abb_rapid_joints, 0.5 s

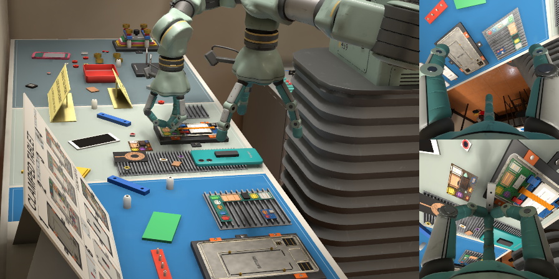R joints 85 34 -98 102 -125 95 41, 490 -150 50, 0 1 -100, -100 2 0, 1, tips 0 -12 132, 8 7 132, -3 1 130. L joints 113 55 -102 121 -110 109 -61, 409 262 221, 0 0 -100, 0 -100 0, 142, tips 0 82 147, 71 -41 147, -71 -41 147. Torso joints 365. Base. Camera 786 1410 696, -23 -89 -39, -97 22 6
T_ROB_R: MoveAbsJ [85.1,34.2,-98.0,102.0,-125.2,95.3,41.3], vmax, fine, tool0;
T_ROB_R: g_MoveTo 1.2;
T_ROB_R: Set_thumb [0.0,-11.9,132.1];
T_ROB_R: Set_index [8.5,6.6,132.2];
T_ROB_R: Set_middle [-2.9,1.0,130.4];
T_ROB_L: MoveAbsJ [112.9,55.1,-101.9,120.8,-110.3,108.7,-60.6], vmax, fine, tool0;
T_ROB_L: g_MoveTo 142.1;
T_ROB_L: Set_thumb [0.0,82.0,146.6];
T_ROB_L: Set_index [71.1,-41.1,146.5];
T_ROB_L: Set_middle [-71.1,-41.1,146.5];
Set_torso [365.4];
Set_base [0.0,0.0,0.0];

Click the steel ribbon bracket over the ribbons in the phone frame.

T_ROB_R: MoveAbsJ [81.4,42.5,-95.5,111.7,-129.7,97.5,62.8], vmax, fine, tool0;
T_ROB_R: g_MoveTo 0.0;
T_ROB_R: Set_thumb [0.0,-7.1,129.1];
T_ROB_R: Set_index [2.7,1.5,127.3];
T_ROB_R: Set_middle [0.2,0.0,128.0];
T_ROB_L: MoveAbsJ [112.8,55.1,-101.9,120.7,-110.4,108.7,-60.7], vmax, fine, tool0;
Set_base [-0.1,0.0,0.0];
